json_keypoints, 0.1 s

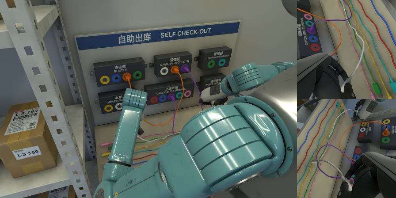R 417 -60 197, 37 -50 -78, 65 74 -16, 1, tips 18 35 107, 18 57 108, 6 45 63. L 508 284 120, 35 54 -77, -51 80 33, 1, tips 18 -35 106, 19 -57 108, 6 -45 63. Base. Camera -62 400 625, 78 -30 -54, -38 -93 -2
{"right": {"points": [371.8, 0.1, 291.3, 409.7, -67.3, 199.0, 423.3, -51.8, 195.7], "thumb": [17.8, 34.8, 106.7], "index": [18.4, 56.8, 108.2], "middle": [6.5, 44.7, 62.7]}, "left": {"points": [466.3, 219.6, 212.1, 502.4, 292.5, 123.3, 513.1, 275.7, 116.4], "thumb": [17.5, -34.6, 106.1], "index": [19.0, -56.6, 107.9], "middle": [6.4, -44.6, 62.8]}, "base": [0.0, 0.0, 0.000]}

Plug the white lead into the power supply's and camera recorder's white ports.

{"right": {"points": [378.1, 32.7, 312.7, 423.6, -30.2, 220.6, 434.6, -13.9, 217.0], "thumb": [17.5, 39.3, 105.2], "index": [19.1, 52.1, 105.8], "middle": [6.5, 44.5, 62.8]}, "left": {"points": [475.1, 222.9, 214.0, 519.7, 291.3, 125.4, 527.5, 274.2, 118.4], "thumb": [17.8, -38.9, 104.0], "index": [19.6, -52.6, 105.8], "middle": [6.4, -44.7, 62.8]}}
